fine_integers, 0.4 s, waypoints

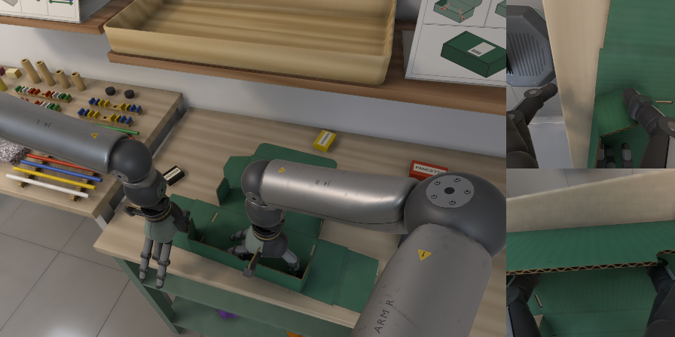R 479 -83 19, 1 1 -100, 3 100 1, 108, tips 0 -64 145, 23 102 129, 0 61 147, -23 102 129. L 439 139 43, 3 -1 -100, 100 -4 3, 75, tips 0 47 145, 23 -103 129, 0 -46 146, -23 -103 129. Base. Camera 142 -216 763, 61 27 -75, 35 -93 -6
47931,-8295,1924,528,31297,156,10787,0,-6418,14466,2303,10241,12892,0,6139,14717,-2303,10243,12891,43946,13902,4342,22500,21515,273,7550,0,4706,14487,2303,-10277,12883,0,-4613,14648,-2303,-10276,12884,0,0,0

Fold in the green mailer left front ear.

47895,-8503,43,582,31342,-703,10707,0,-6025,14565,2303,10245,12888,0,6434,14822,-2303,10246,12886,43546,7560,4634,22621,21630,36,7601,0,4757,14482,2303,-10245,12872,0,-4541,14644,-2303,-10244,12873,-9,0,2
